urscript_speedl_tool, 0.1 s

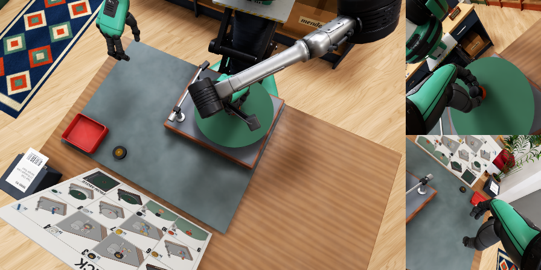R -239 538 436, 0 100 1, -46 0 -89, 52, tips 15 13 125, 24 80 126, 7 80 125, -10 40 66, -21 39 60. L 51 609 280, 0 100 -1, -58 -1 -81, 24, tips 16 -26 124, 24 -64 125, 6 -65 125, -10 -41 57, -22 -41 51. Base. Camera 1588, -6 95 30, 100 6 0

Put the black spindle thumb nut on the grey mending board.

speedl(in_tool([0.000, 0.000, 0.000, 0.00, 0.00, 0.00]), a=5) # right
rq_move(117) # right
set_thumb([0.000, 0.000, 0.000]) # right
set_index([0.000, 0.000, 0.000]) # right
set_middle([0.000, 0.000, 0.000]) # right
set_ring([0.000, 0.000, 0.000]) # right
set_little([0.000, 0.000, 0.000]) # right
speedl(in_tool([0.000, 0.000, 0.000, 0.05, 0.02, -2.03]), a=5) # left
rq_move(231) # left
set_thumb([0.000, 0.000, 0.000]) # left
set_index([0.000, 0.000, 0.000]) # left
set_middle([0.000, 0.000, 0.000]) # left
set_ring([0.000, 0.000, 0.000]) # left
set_little([0.000, 0.000, 0.000]) # left
set_base([0.000, 0.000, 0.00])
